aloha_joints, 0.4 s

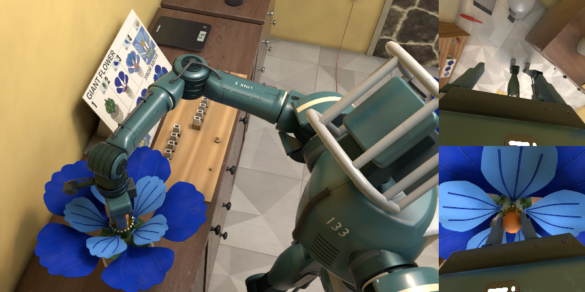R joints 99 33 -94 84 98 -92 41, 519 -157 262, 0 0 -100, 19 -98 0, 34. L joints 105 56 -91 113 -78 98 -122, 407 235 298, 0 0 -100, 0 -100 0, 110. Torso joints 438. Base. Camera 467 447 1242, -17 -61 -78, -98 21 5
[1.833, 0.982, -1.580, 1.978, -1.354, 1.703, -2.132, 1.00, 1.735, 0.572, -1.634, 1.473, 1.710, -1.609, 0.712, 0.31, 0.438, 0.000, 0.000, 0.000]

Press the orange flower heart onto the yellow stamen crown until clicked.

[1.833, 0.982, -1.580, 1.977, -1.354, 1.703, -2.132, 1.00, 1.728, 0.573, -1.636, 1.475, 1.704, -1.603, 0.713, 0.00, 0.438, 0.000, 0.000, 0.000]
